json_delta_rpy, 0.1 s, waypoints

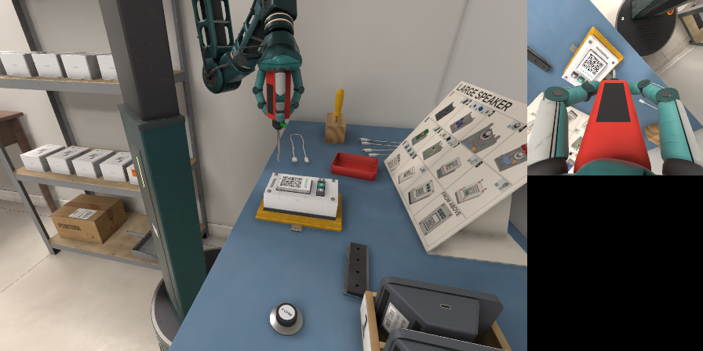R 98 -279 1075, 3 -1 -100, 60 80 2, 38, tips 0 -32 151, 24 14 151, -19 11 151. Base. Camera -290 -746 1239, 52 71 -48, 81 -59 0

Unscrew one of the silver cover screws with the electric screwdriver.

{"arm": {"position": {"x": -4.8, "y": -0.9, "z": -15.4}, "rotation": {"roll": 0.1, "pitch": 1.6, "yaw": 0.8}, "grip": 0.16, "thumb": {"thumb_x": 0.0, "thumb_y": 31.9, "thumb_z": -15.2}, "index": {"index_x": -38.4, "index_y": -22.1, "index_z": -27.2}, "middle": {"middle_x": 35.0, "middle_y": -20.0, "middle_z": -27.0}}, "base": {"forward": 0.2, "left": 0.0, "turn_left": 0.0}}
